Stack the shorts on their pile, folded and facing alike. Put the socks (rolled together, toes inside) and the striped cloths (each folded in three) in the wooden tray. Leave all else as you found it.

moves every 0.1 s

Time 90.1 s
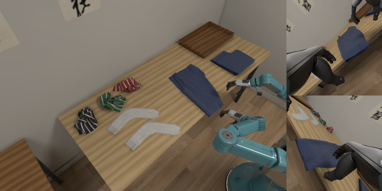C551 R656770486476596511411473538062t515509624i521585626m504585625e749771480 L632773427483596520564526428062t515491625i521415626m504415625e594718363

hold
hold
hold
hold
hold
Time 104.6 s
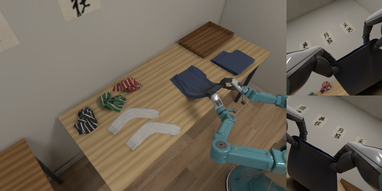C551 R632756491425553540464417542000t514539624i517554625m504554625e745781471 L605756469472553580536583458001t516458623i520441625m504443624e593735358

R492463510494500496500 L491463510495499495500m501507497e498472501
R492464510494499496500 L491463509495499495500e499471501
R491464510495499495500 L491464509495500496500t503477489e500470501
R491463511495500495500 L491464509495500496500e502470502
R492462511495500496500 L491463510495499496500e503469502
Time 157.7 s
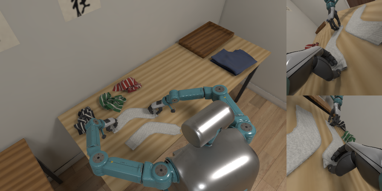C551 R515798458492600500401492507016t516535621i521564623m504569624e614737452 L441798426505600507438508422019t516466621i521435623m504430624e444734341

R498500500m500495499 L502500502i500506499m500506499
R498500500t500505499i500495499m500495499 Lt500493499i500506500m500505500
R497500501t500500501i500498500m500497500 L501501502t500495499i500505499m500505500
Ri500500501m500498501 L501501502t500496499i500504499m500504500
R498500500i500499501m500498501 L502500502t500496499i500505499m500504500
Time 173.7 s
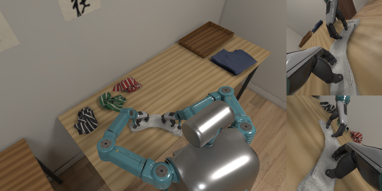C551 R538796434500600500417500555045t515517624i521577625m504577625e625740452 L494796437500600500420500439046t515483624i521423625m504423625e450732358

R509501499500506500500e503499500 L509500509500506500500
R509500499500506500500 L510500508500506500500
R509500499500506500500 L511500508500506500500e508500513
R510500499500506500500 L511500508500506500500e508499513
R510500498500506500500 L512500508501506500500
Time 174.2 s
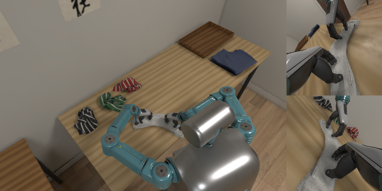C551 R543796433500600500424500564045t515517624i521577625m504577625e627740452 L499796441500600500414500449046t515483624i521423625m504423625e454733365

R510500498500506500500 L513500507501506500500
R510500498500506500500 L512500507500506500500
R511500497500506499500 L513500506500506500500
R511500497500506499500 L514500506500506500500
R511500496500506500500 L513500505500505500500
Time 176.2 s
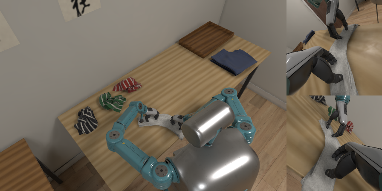C551 R552796429500600500433500574045t515517624i521577625m504577625e631743451 L510796443500600500408500460046t515483624i521423625m504423625e459734372

R501486499 L501486499e499490500
R500483500 L500482500e499488500
R500483500501501500500t500498500i500502500m500502500 L499483499e497489498
R500487503502502501500 L492485498501495499500
R499490506503502502500t500498500i500502500 L484487497502488498500
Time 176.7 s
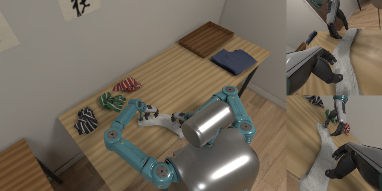C551 R552788430499600502434498575048t515515624i521578625m504579625e630739452 L508787443501600501410501455046t515483624i521423625m504423625e457729370

R499492507504503503500t500497500i500503500m500502500e500494500 L480487496502485497500
R500493507504504503500m500502500 L480488495502485497500
R500494507504504503500t500497500i500503500m500503500 L479488496503485498500
R500494507504503503500 L479489496503485498500
R500493507504503503500t500497500i500503500m500503500 L480488496502485497500
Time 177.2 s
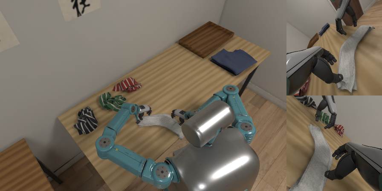C551 R552784434493599509439489578055t515512624i521582625m504582625e631737452 L497781440504600507426508433046t515483624i521423625m504423625e450725358

R500493507504503503500 L480488496502486497500
R500493507504504503500t500496500i500503500m500504500 L480488496502486498500
R499493507504504503500t500498500m500502500 L480488496502485498500
R499493507505503503500t500496500i500504500m500504500 L480488495503485498500e493490479
R500494507505503503500t500498500i500502500m500502500 L479489495503485498500e494489480
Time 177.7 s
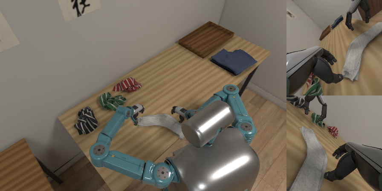C551 R551780438488598517445479581064t515508624i521586625m504586625e631737452 L486774438506599513447514416046t515483624i521423625m504423625e445722347

R500494507504503503500t500496500i500504500m500504500 L480488496502485497500e495493482
R500494507504503502500 L482489496502486497500e496496484
R500495505 L488492498
R500498501501501501500 L495497499501497500500
hold
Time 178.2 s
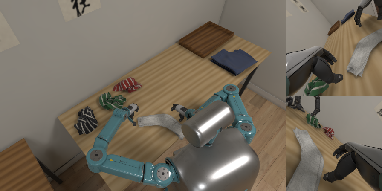C551 R551778441486597522449474582070t515505624i521589625m504589625e631736453 L480771437507598516462518409046t515483624i521423625m504423625e444719340

hold
hold
B497498503
B488494511
B475488521
L502498498500500500500 B463482531
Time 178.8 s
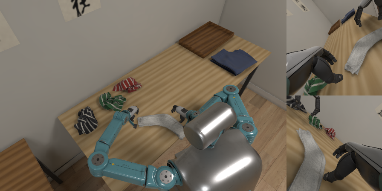C551 R552779436485597521446474580070t515505624i521589625m504589625e631736451 L481771430506598516465518408046t515483624i521423625m504423625e448719332

B455478539
B450475544
B447474546
L500500500 B448474545
R500500500 B453476541
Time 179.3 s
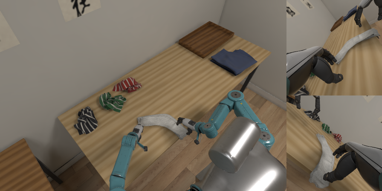C551 R560778412482597519434474570070t515505624i521589625m504589625e636736439 L491770394503598517481518404046t515483624i521423625m504423625e474719292

B462480535
B472486526
B484492515
hold
L499501501
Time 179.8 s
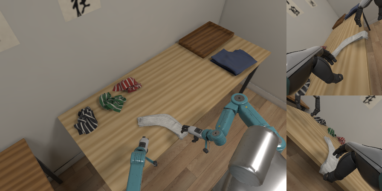C551 R565778401480596517428474564070t515505624i521589625m504589625e638736435 L498770377502598518489518402046t515483624i521423625m504423625e490719274

hold
hold
hold
hold
R503507502505501504500t500498500i500501500m500501500
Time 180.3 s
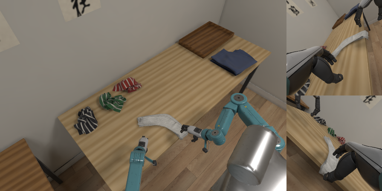C551 R565778401480597517428474564070t515505624i521589625m504589625e638736435 L497771378502598517489517402046t515483624i521423625m504423625e489719275

R507514502509502509500t500497500i500503500m500503500
R509517502511502511500
R508517503511502512500t500497500
R508517503511503512500i500502500m500502500e502519495
R508517503511503511500e501519494
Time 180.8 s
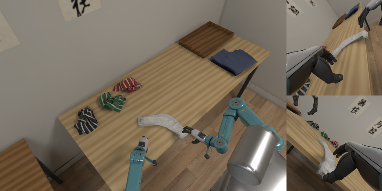C551 R568786403464586535438450560077t515501624i522593626m504593625e640746433 L498771378502598517489517402046t515483624i521423625m504423625e489719275

R505515502511502511500e503523493
R503514501511501511500t501499500e506527491
R501513501512501510500e508528490
R501512502512501510500t500499500i500501500m501501500e509527489
R501513502511501511500t500499500e510525488
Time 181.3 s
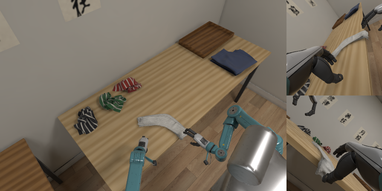C551 R569793405450569552452428549079t515500624i522594626m504594625e643760428 L498771378502598517489518402046t515483624i521423625m504423625e489719275

R501513501511501511500t500499500m500501500e510524487
R501513501511501510500m500501500e510523486
R501513501511501510500t500499500i499501500e509522486
R501513502511500511500m500501500e508521486
R501513502512500511500t500499500m500501500e507520485
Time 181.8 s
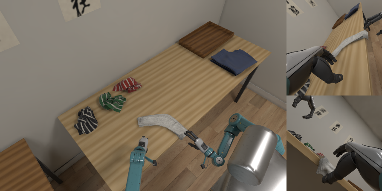C551 R569799406439546565468411534082t515498624i521595626m504595625e648772421 L498771378502598517489517402046t515483624i521423625m504423625e489719275

R501513502512501510500e506520484
R501513502511501510500i500501500m500501500e504519482
R501514502511501510500e503518482
R500513503510501510500e501517482
R497508505506500506500e501511488
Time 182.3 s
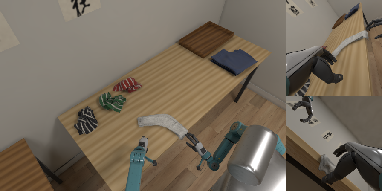C551 R570805408434520573487402515084t515498624i521596626m504596625e650782412 L498771378502598517489517402046t515483624i521423625m504423625e489719275

R494503508502500502500e502504495
R493500509e501501498
R493501509e501501499
R492501508e501502499
R493500508e501502499
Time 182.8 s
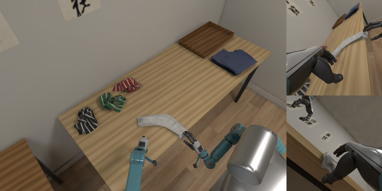C551 R566805412434517573489402513084t515498624i521596626m504596625e651783410 L498771378502598517489517402046t515483624i521423625m504423625e489719275

R495500505
hold
hold
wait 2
R497498504t500501500
R493496508t500502500i500498500m500498500
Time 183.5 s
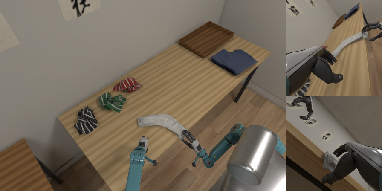C551 R564805414434517573488402513083t515498624i521596626m504596625e650783410 L498771378502598517489517402046t515483624i521423625m504423625e489719275

R491495510t500504500m500499500
R492495509t500502500m500498500
R496496506t500502500
R499497502t500508501i500495501m500496500
R500497500t500502500i500496500m500496500
